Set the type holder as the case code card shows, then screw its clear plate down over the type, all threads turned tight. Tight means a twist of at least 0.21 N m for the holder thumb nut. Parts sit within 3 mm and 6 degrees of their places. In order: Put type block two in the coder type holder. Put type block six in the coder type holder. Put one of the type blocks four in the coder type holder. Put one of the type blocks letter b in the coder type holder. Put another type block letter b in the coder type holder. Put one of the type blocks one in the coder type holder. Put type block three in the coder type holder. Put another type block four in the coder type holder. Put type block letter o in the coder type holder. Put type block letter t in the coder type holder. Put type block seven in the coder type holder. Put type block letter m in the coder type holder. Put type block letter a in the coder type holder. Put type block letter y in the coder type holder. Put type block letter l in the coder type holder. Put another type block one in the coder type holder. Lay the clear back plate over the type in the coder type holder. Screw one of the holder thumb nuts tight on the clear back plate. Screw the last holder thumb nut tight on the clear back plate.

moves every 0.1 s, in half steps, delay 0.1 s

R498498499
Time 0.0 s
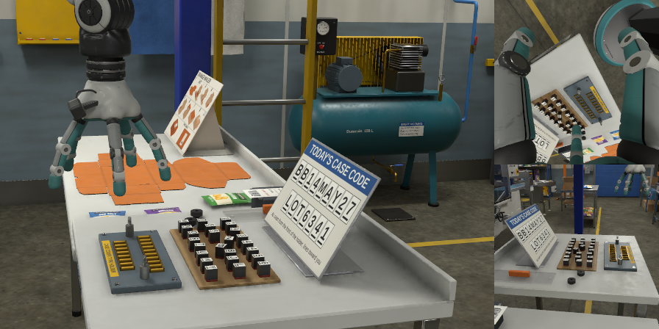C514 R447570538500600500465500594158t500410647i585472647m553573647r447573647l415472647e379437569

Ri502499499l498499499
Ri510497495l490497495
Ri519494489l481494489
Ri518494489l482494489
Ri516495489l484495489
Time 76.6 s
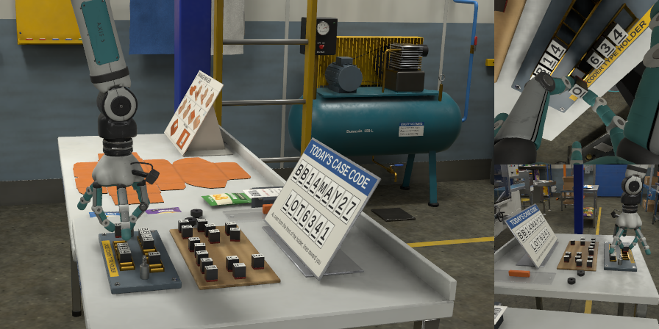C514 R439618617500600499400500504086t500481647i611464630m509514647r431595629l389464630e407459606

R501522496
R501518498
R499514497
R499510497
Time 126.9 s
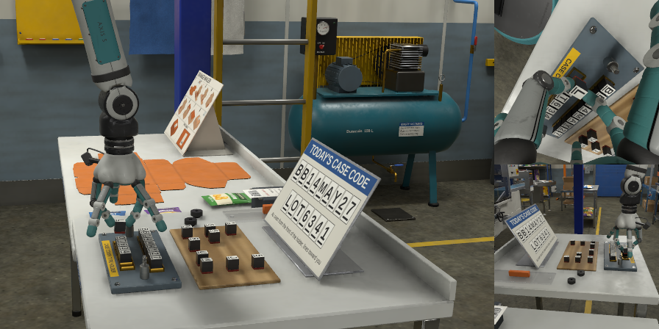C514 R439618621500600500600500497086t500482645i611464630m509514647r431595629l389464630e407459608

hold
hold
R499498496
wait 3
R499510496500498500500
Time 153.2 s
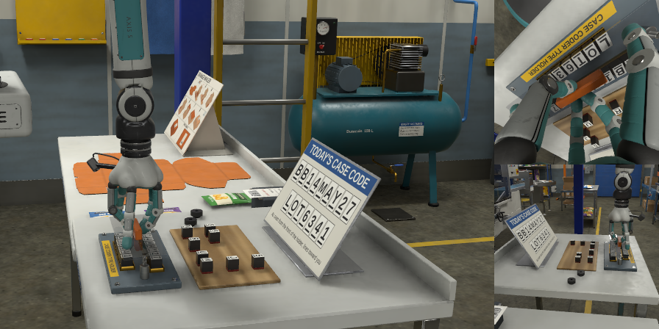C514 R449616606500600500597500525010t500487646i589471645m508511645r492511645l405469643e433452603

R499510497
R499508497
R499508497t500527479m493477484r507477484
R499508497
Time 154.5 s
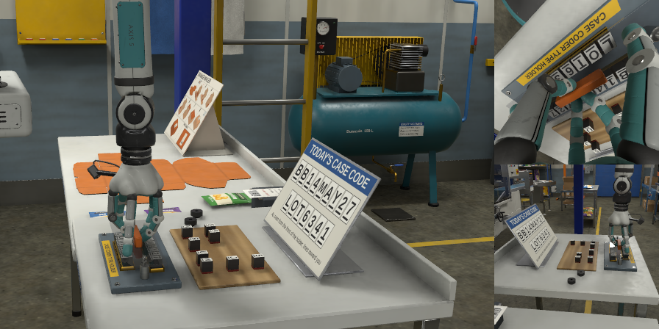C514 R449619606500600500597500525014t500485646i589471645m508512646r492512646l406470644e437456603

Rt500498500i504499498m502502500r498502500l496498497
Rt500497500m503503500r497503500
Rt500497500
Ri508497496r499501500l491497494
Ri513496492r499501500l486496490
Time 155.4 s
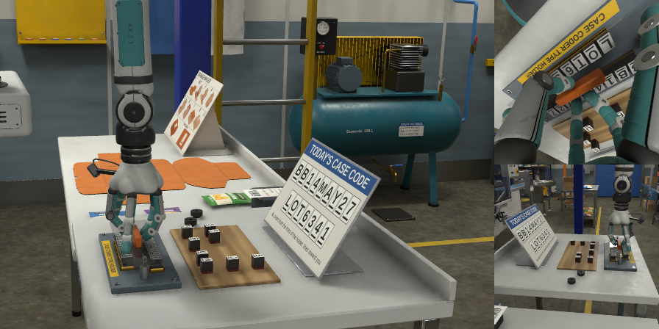C514 R449618606500600500597500525023t500481646i608465634m511516646r488516647l396466637e435454603

R498454499
R498466499i503499497l496499496
R499480497i502499498
R499492497
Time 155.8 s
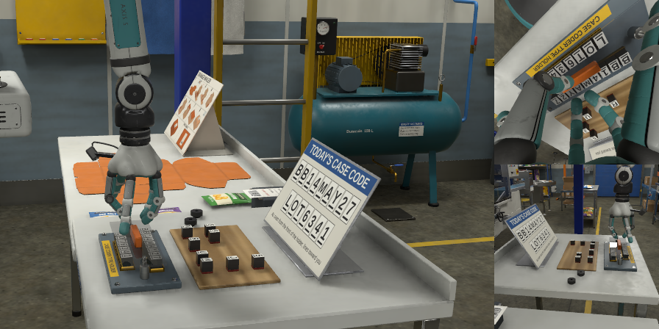C514 R449609606500600500597500525024t500480647i612464630m511516647r488516647l391464633e427447601

hold
hold
hold
Rt500494502i498501502m504504502r497504502l498499498
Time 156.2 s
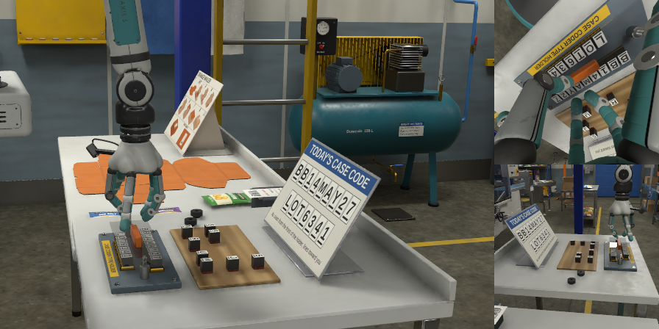C514 R449608606500600500597500525024t500480647i613463629m511516647r488516647l391465633e426447601

Rt500475506i491503508m515520506r485520506l505502504
Rt500450505i481506513m529540505r471540505l515505510
Rt500447499i477508514m535548498r465548498l520507511
Rt500457494i481506510m527538494r473538494l516505508
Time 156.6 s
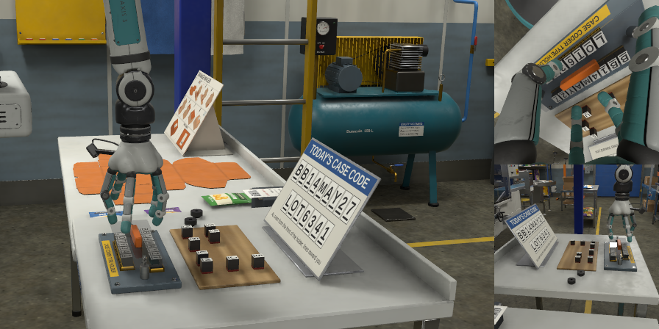C514 R449608606500600500597500525094t500443654i600468640m532543654r468543654l403468642e426447601

Rt500476494
hold
hold
Rm501501499r499501499
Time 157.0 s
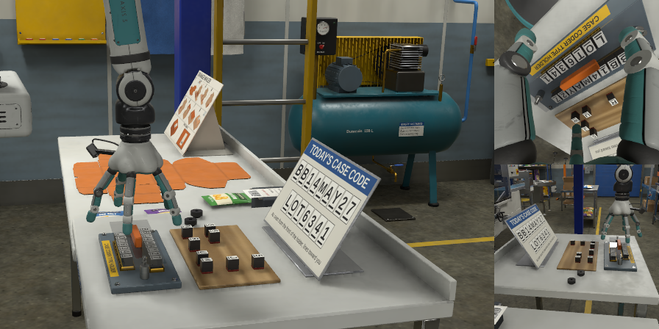C514 R449608606500600500597500525158t500410647i586472646m552572647r448572647l415472647e426447601

Rt500503499i499501500m500500499r500500499
R502494507500492500500t500508499i495502500m498496499r502497499l504501499
R507490517500480500500t500510500i492502500m496494500r504494500l508502500
R514492534500464500500t500511500i491503500m495492500r505492500l509503500
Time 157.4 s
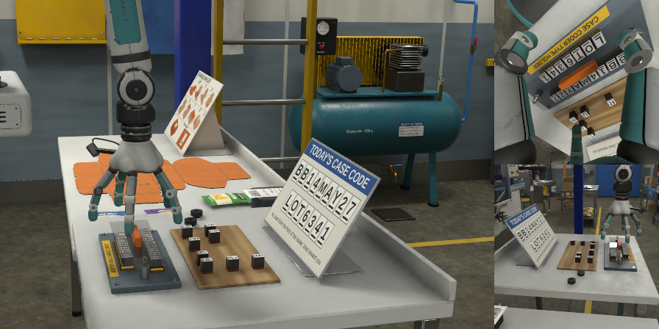C514 R450608607500600500596500529155t500416646i582474647m551570647r449570647l418473647e426446602

R517498548500450500500t500508500i491503500m494492500r506492500l509503500
R523504561500438500500t500506500i490503500m494492500r506491500l510503500
R527506569500430500500t500504500i490503500m494492500r506491500l510503500
R528508573500426500500t500504500i490503500m494491500r506491500l510503500
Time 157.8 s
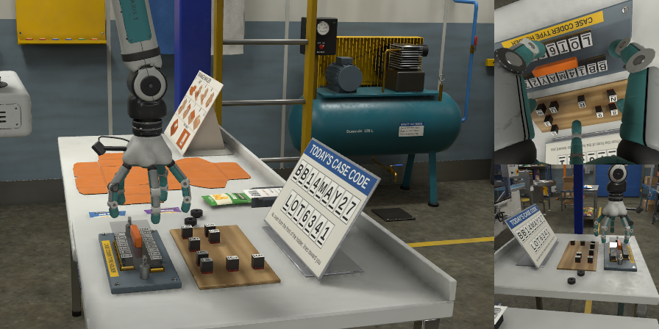C514 R454608619500600500577500564132t500426647i570477647m543560647r457560647l430477647e426447608

R528508573500424500500t500505500i489504500m493491500r507491500l510504500
R528508573502424501500t500507500i489504500m493491500r507491500l510504500
R528506573502424501500t500508500i489504500m493491500r507491500l510504500
R528508571503426499500t500508500i489503500m494491500r507491500l510503500
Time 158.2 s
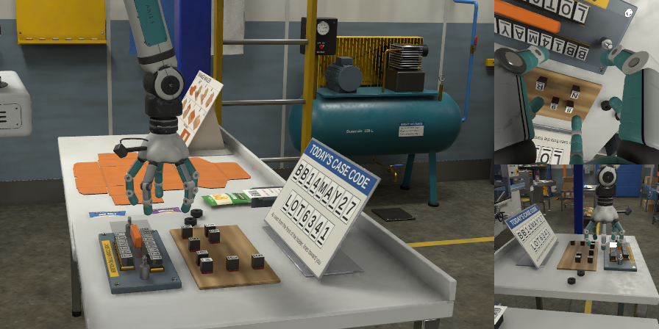C514 R461610635499600499530501595109t500434647i557482647m535549647r465549647l442481647e428452617

R530508572503426499500t500508500i489503500m493491500r507491500l511503500
R529508574500424500500t500508500i489503500m493491500r507491500l511503500
R528506573500424500500t500509500i489504500m493490500r507490500l511504500
R528508571503424499500t500510500i489504500m493490500r507490500l511504500
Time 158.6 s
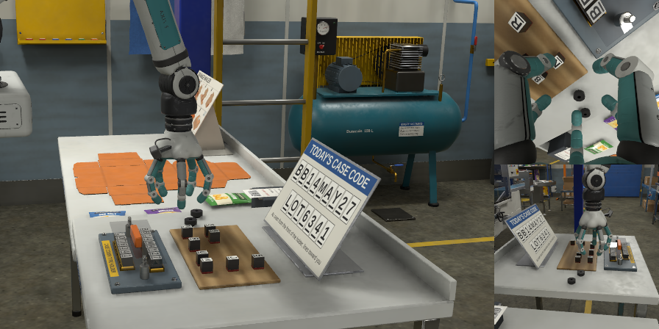C514 R467612651499600499474501597084t500444647i544485647m527538647r473538647l454485647e429457626

R529510569503426499500t500510500i489504500m493490500r507490500l512504500
R521524554500444500500t500510500i489504500m493491500r507490500l512504500
R512542532500466500500t500511500i494502500m497495500r503495500l506502500
R504544512503484499500t500511500i494502500m497495500r503495500l506502500
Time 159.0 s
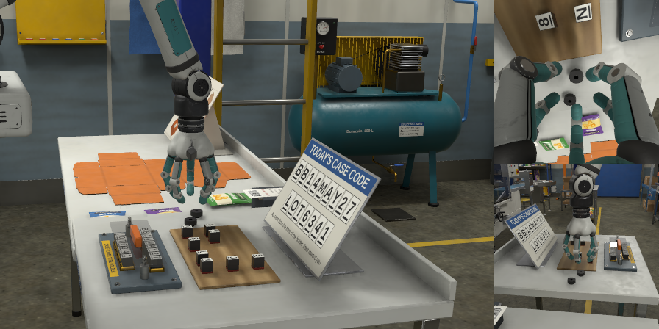C514 R473617665499600499433500574057t500457647i531490647m519527647r481526647l468490647e431465633

R501534503503494499500t500511500
R499520497t500502499i496501498m497496498r503496498l505501498
Rt500510496i484505493m490486493r510487493l517505493
Rt500503500i500499500m499500500r500501500l501500500
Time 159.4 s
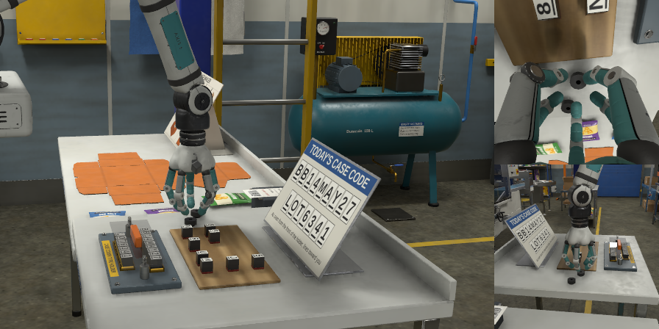C514 R473623666500600500429500571043t500467646i526492646m516522646r484522646l474491646e434471636

Ri504499502m502503502r498504502
Rt500498501i504499502m502503502r498503502l496499502
Rt500501501i504499501m502503501r498503501l496499501
R499504497
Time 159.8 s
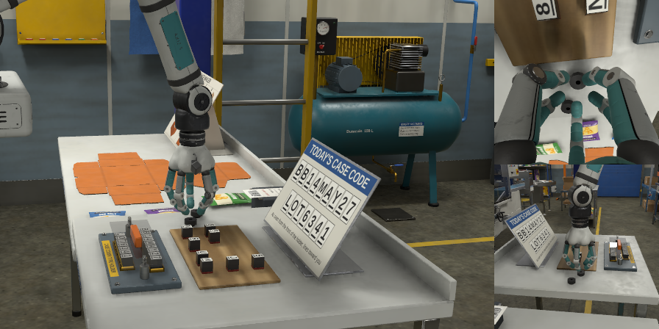C514 R473623666500600500430500571039t500470646i525492646m515521646r485521646l475492646e434471636

R497518497
R495528496
R495528496
R497522497
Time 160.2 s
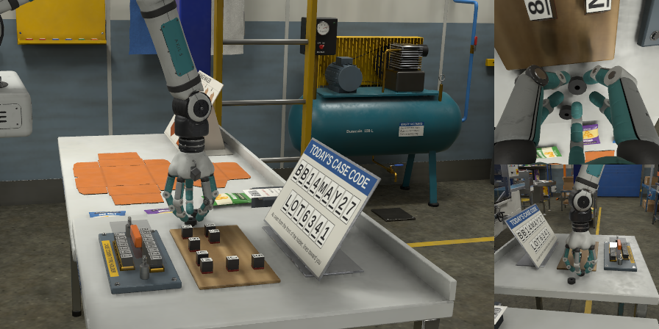C514 R473628666500600500430500571041t500472647i527491646m516523647r483523646l473491647e435474637

R499516497
R499510497
hold
hold
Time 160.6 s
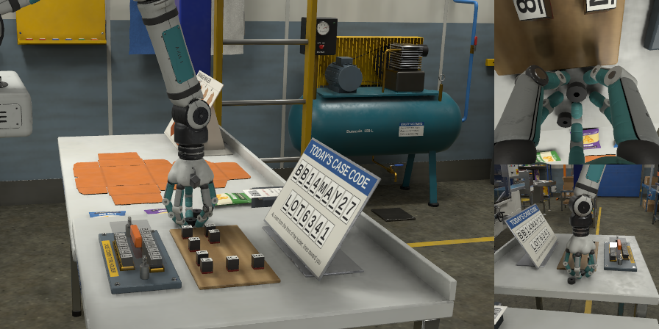C514 R472631666500600500430500571041t500472647i527491646m516523647r483523646l473491647e437477638

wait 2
Rt500504500i498501500m499498500r501498500l503501500
Rt500506500i495501500m497496500r503496500l505502500
Rt500506500l505502500
Rt500505500i495502500m497496500r503496500l505502500
Ri495502500m497496500r503496500l504501500
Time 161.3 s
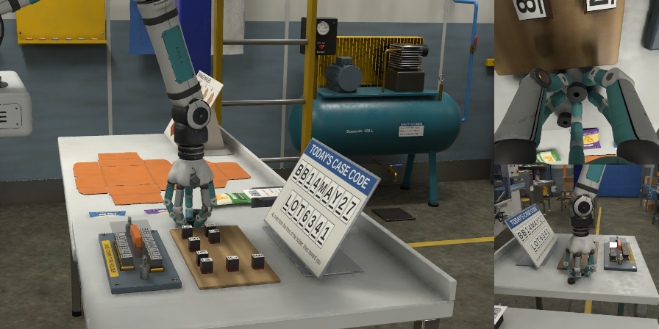C514 R472631666500600500430500571033t500477647i524492647m514520647r485520647l477493647e437477638

Rt500503499i497501499m498497499r502497499l504501499
Rt500507497i492503496m495493496r505493496l509503496
Rt500510495i488504493m492490493r508489493l513504493
R499492497i490503494m493491494r507491494l511503494
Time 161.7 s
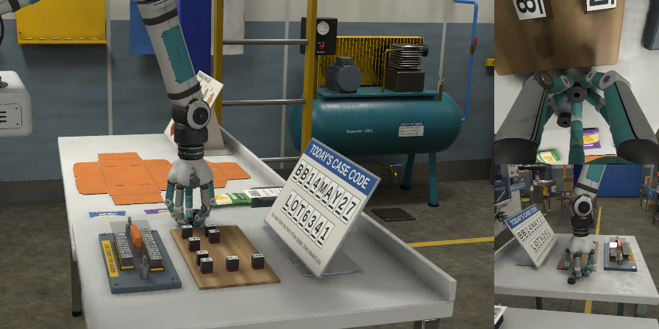C514 R472631666500600500430500571026t500480647i520493646m512517646r487518646l481494646e437477638

R499476497t500508496i491503496m494492495r506491495l509502495
R493460491500492500500t500509495i491504495m493491494r507490494l511503494
R476450473500474500500i490504495m493490494l512503494
R453450452500452500500i489504494
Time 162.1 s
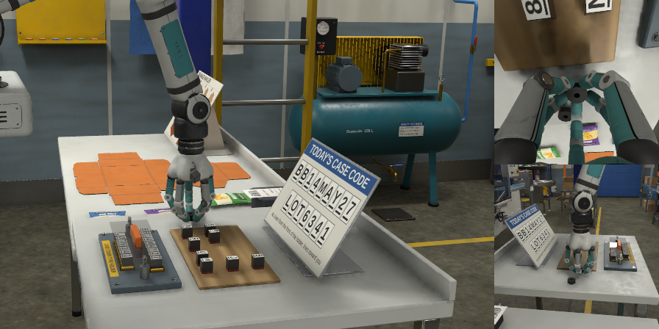C514 R472627665500600500428500570024t500481646i519494645m512516646r488517646l482494646e435473637

R434462435500432500500t500510495m492489493r508489493l513503493
R422472424500420500500
R419476421500414500500
R422478424498418499500
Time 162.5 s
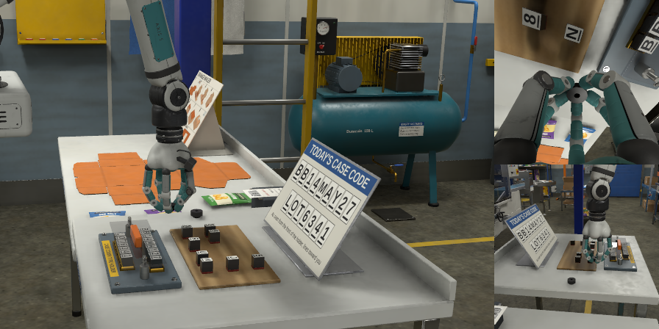C514 R459619653500600500405500530024t500481646i519494645m512516646r488517646l482494646e429461631

R430484433498428499500
R445488445500440500500
R461496461499458502500
R477500475499474502500
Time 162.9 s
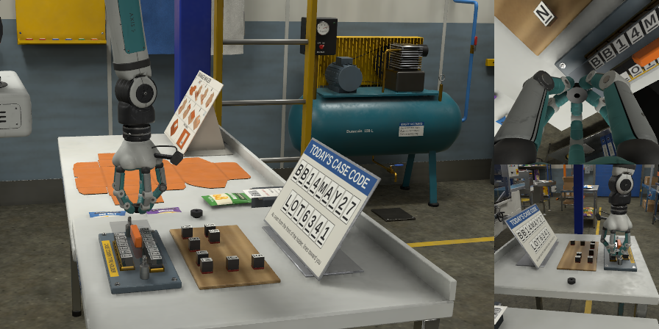C514 R444615639501600500403501477024t500481646i519494645m512516646r488517646l482494646e425453625

R489502488
hold
R499498497500500500500
R499498497
